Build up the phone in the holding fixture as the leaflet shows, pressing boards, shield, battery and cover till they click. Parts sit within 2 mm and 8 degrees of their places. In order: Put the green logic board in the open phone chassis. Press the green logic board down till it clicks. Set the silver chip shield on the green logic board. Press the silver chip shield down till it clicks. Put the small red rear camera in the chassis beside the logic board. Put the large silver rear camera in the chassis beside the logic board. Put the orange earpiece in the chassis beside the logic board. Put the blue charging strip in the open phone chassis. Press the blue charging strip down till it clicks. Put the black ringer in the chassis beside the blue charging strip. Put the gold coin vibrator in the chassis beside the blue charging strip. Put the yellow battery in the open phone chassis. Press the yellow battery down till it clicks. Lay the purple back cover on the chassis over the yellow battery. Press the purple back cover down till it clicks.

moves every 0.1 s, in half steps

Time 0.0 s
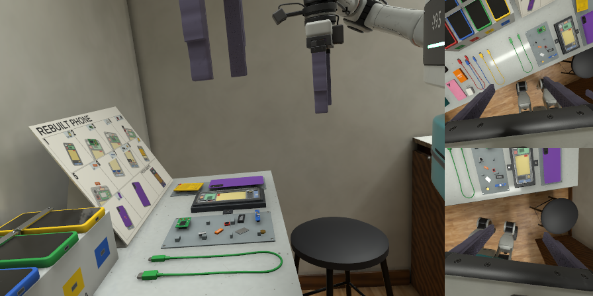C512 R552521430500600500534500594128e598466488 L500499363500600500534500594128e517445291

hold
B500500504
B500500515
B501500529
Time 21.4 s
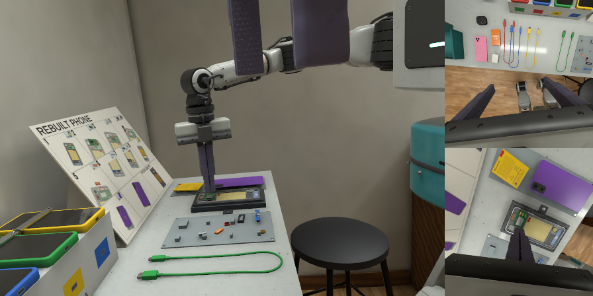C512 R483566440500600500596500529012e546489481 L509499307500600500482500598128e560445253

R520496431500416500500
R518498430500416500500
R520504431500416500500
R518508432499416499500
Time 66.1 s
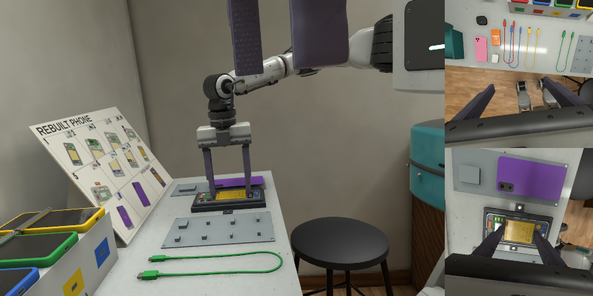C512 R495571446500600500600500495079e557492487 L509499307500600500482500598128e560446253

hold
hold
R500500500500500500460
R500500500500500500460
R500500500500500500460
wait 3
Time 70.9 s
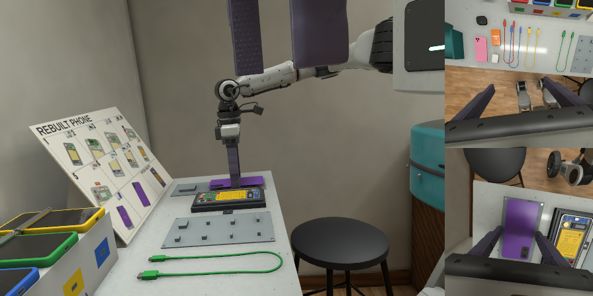C512 R499575478500600500495500400089e573495491 L509499307500600500482500598128e560446253

hold
hold
hold
hold
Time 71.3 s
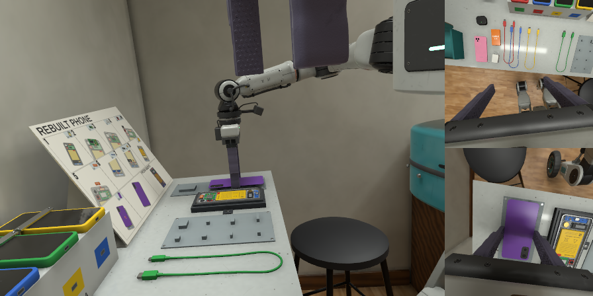C512 R499575478500600500495500400075e573495491 L509499307500600500482500598128e560446253

hold
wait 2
R500484500
R500468494
R495464469
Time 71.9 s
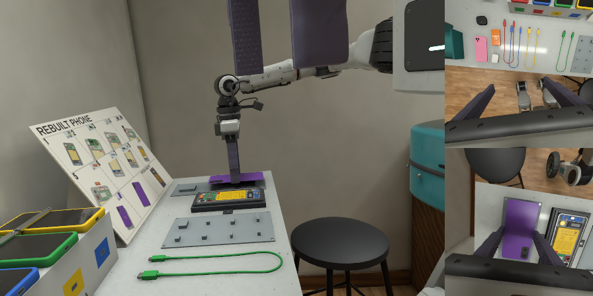C512 R499572478500600500495500400075e573495491 L509499307500600500482500598128e560446253

R490468440
R484476418
R483488408
R485500406
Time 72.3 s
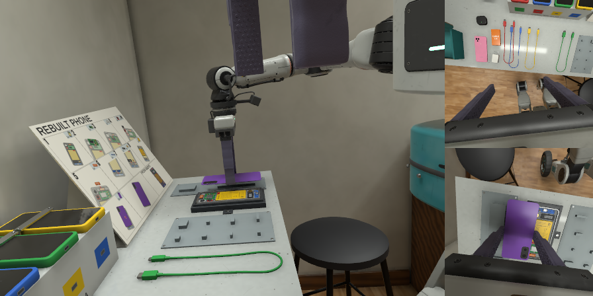C512 R496566461500600501495501400075e566494489 L510499307500600500482500598128e560446253

R485510412
R488514433
R494514459
R496510482
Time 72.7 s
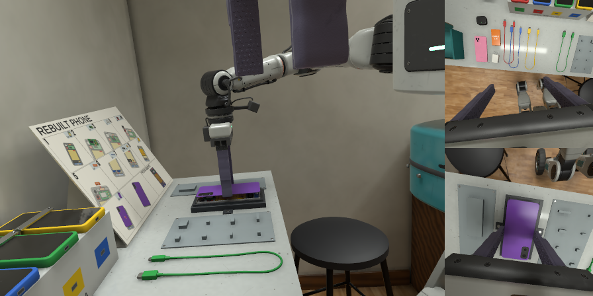C512 R494569446500600500495500400075e557492487 L509499307500600500482500598128e560446253

hold
R500500500
hold
R500500500
R500506500
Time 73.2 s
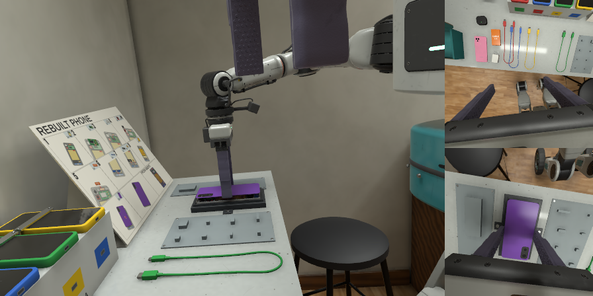C512 R494569446500600500495500400075e557492486 L509499307500600500482500598128e560446253

R500510500
R500510500
R500508500500500500510e497494497
R500504500500500500504
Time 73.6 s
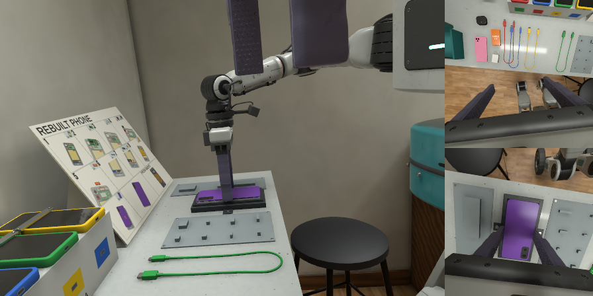C512 R494572446500600500495500400075e556492486 L509499307500600500482500598128e560446253

hold
hold
hold
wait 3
R500494500
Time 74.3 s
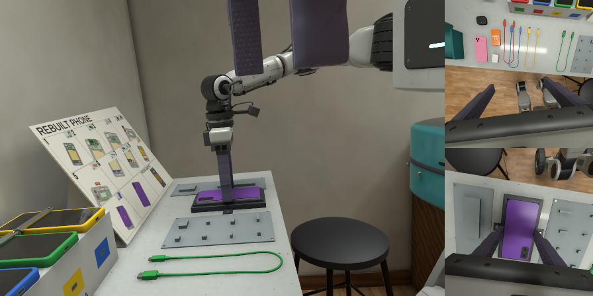C512 R494572446500600500495500400079e556491486 L509499307500600500482500598128e560446253

R500488500
R500488500
hold
hold
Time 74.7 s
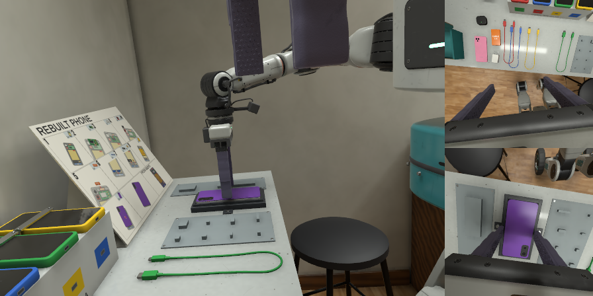C512 R494570446500600500495500400079e556491486 L509499307500600500482500598128e560446253

R500500500500500500460
R500500500500500500460
R500500500500500500460
R500500500500500500461
hold
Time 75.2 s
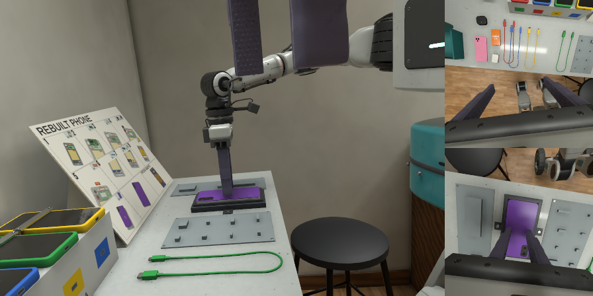C512 R494570446500600500495500400039e556491486 L509499307500600500482500598128e560446253

hold
hold
hold
hold
R500506500
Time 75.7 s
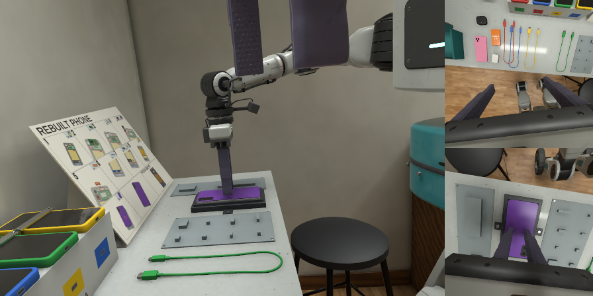C512 R494570446500600500495500400030e556491486 L509499307500600500482500598128e560446253

R500512500
R500516500
R500516500
R501522501
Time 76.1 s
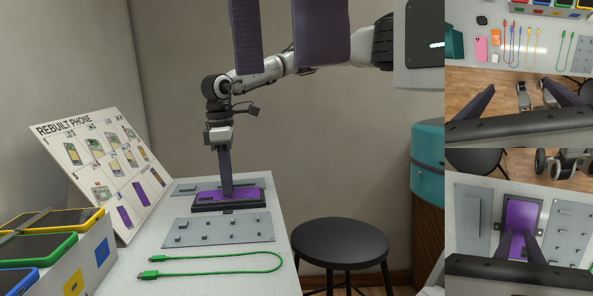C512 R494571446499600500495500400030e556491486 L510499307500600500482500598128e560446253

R501528501
R501528501
hold
hold
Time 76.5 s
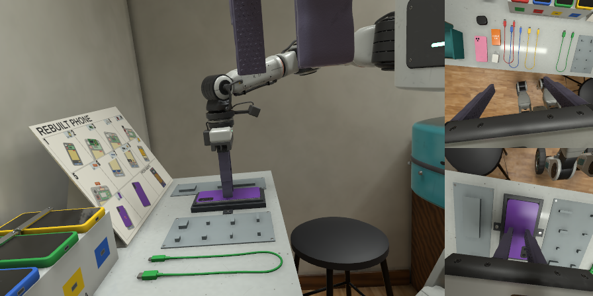C512 R494572446499600500495500400030e556492486 L510499307500600500482500598128e560446253

R501502501
R501476501500500497540
R503446500500500500540
R506424497499500501540
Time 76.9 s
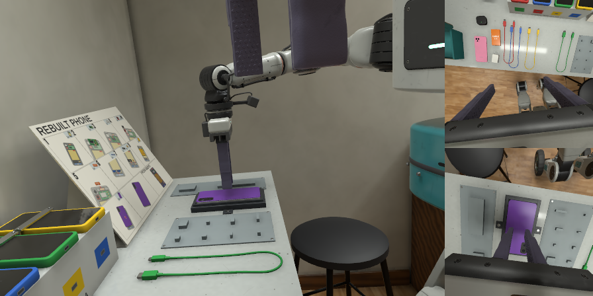C512 R494564446500600500495500400030e557491487 L510499307500600500482500598128e560446253

R513420499500500500540
R521424499500500500540
R526448498500500500540
R524474499501500499540
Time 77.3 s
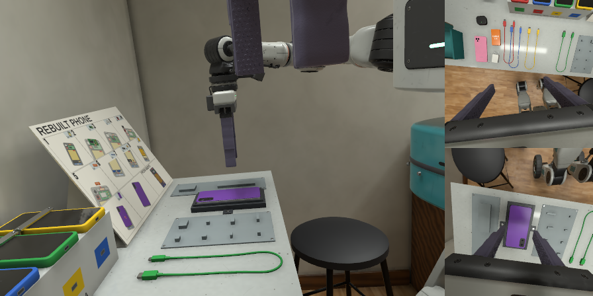C512 R499550446499600500495500400085e560490488 L510499307500600500482500598128e560446253

R514492500500500497540
R504498499499500499533
hold
hold
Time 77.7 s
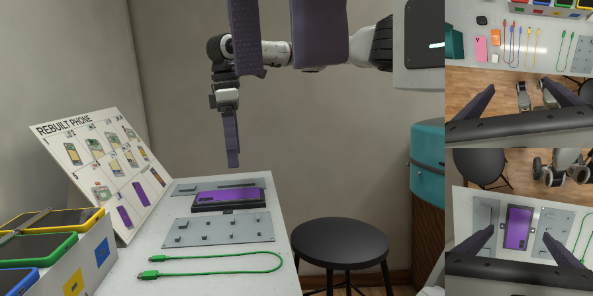C512 R500549445500600500495500400128e561490488 L510499307500600500482500598128e560446253

hold
hold
hold
hold
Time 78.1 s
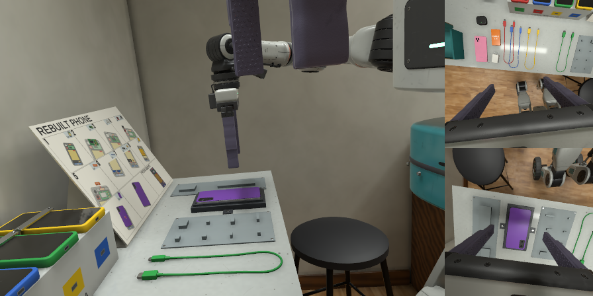C512 R500549445500600500495500400128e561490488 L509499307500600500482500598128e560446253

hold
hold
hold
hold
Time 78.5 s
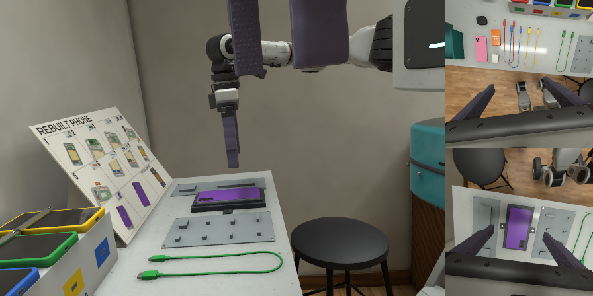C512 R500549445500600500495500400128e561490488 L509499307500600500482500598128e560446253

done
